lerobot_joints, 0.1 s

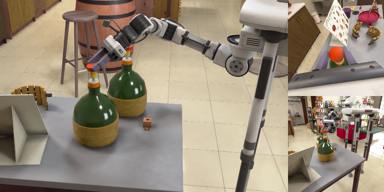R joints 1 105 -71 96 -115 73 53, 679 500 317, 55 59 -59, 73 -68 0, 46. Torso joints 531. Base. Camera 20 1502 819, 36 -81 -47, -91 -42 2
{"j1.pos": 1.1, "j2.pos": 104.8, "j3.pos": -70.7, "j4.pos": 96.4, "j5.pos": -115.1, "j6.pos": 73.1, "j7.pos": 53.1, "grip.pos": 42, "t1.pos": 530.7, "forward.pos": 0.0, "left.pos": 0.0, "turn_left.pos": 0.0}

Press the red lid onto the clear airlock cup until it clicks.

{"j1.pos": 1.1, "j2.pos": 104.5, "j3.pos": -71.0, "j4.pos": 96.6, "j5.pos": -115.4, "j6.pos": 72.8, "j7.pos": 53.4, "grip.pos": 69, "t1.pos": 530.8, "forward.pos": -0.1, "left.pos": 0.0, "turn_left.pos": 0.0}
